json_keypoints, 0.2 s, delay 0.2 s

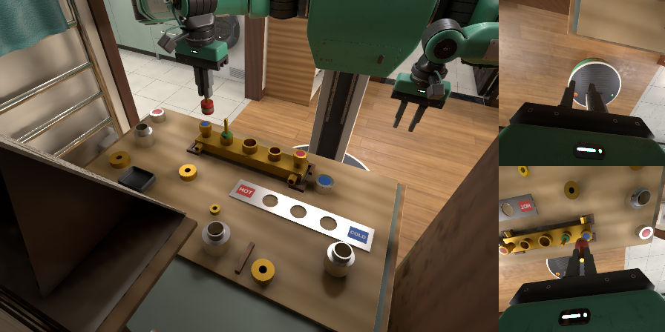R 487 -352 188, 1 0 -100, -17 -99 0, 9. L 380 140 118, 0 0 -100, -16 -99 0, 26. Camera 1075 -76 560, -69 -19 -70, -27 96 1
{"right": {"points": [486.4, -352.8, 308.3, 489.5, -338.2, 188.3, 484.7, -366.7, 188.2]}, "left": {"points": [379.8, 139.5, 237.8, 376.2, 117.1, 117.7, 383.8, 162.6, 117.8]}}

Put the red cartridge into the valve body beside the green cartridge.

{"right": {"points": [501.3, -261.3, 302.6, 504.1, -250.9, 182.7, 500.8, -270.6, 182.5]}, "left": {"points": [380.0, 140.4, 237.8, 376.4, 117.8, 117.7, 384.0, 163.3, 117.8]}}
